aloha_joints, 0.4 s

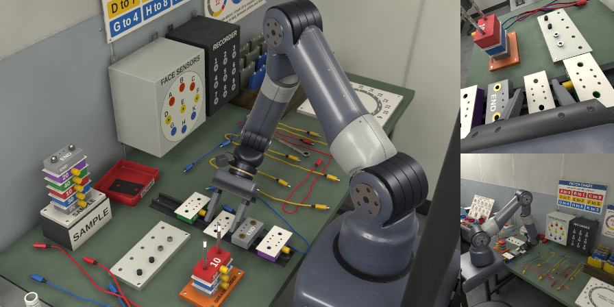R joints 22 59 99 52 56 24, 424 9 26, 0 71 -71, 100 1 0, 61. Torso joints 516. Base. Camera -93 826 943, 42 -69 -59, -85 -52 1
[0.388, 1.022, 1.736, 0.906, 0.982, 0.423, 0.55, 0.516, 0.000, 0.000, 0.000]

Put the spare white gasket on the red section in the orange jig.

[0.387, 1.021, 1.734, 0.904, 0.984, 0.427, 0.38, 0.516, 0.000, 0.000, 0.000]
